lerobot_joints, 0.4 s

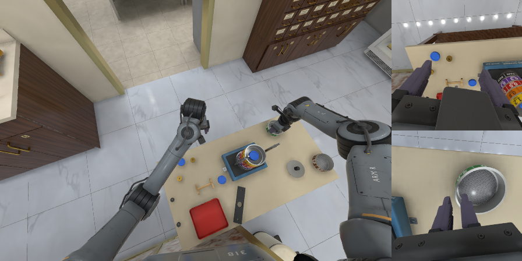R joints 69 43 -123 47 -43 17 -104, 497 -513 63, -1 0 -100, 50 -87 -1, 19. L joints 23 -8 -40 91 21 -115 20, 462 -28 261, 0 0 -100, 0 -100 0, 94. Torso joints 544. Base. Camera 215 -6 911, 36 -4 -93, -11 -99 0
{"right_j1.pos": 68.8, "right_j2.pos": 42.9, "right_j3.pos": -122.6, "right_j4.pos": 46.7, "right_j5.pos": -43.4, "right_j6.pos": 17.5, "right_j7.pos": -104.0, "right_grip.pos": 21, "left_j1.pos": 23.5, "left_j2.pos": -8.0, "left_j3.pos": -39.6, "left_j4.pos": 90.7, "left_j5.pos": 21.2, "left_j6.pos": -115.3, "left_j7.pos": 20.1, "left_grip.pos": 100, "t1.pos": 544.0, "forward.pos": 0.0, "left.pos": 0.0, "turn_left.pos": 0.0}

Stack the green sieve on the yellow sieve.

{"right_j1.pos": 68.5, "right_j2.pos": 42.8, "right_j3.pos": -122.7, "right_j4.pos": 46.6, "right_j5.pos": -42.9, "right_j6.pos": 17.1, "right_j7.pos": -104.2, "right_grip.pos": 21, "left_j1.pos": 23.5, "left_j2.pos": -8.0, "left_j3.pos": -39.5, "left_j4.pos": 90.6, "left_j5.pos": 21.2, "left_j6.pos": -115.3, "left_j7.pos": 20.1, "left_grip.pos": 100, "t1.pos": 544.0, "forward.pos": 0.0, "left.pos": 0.0, "turn_left.pos": 0.0}
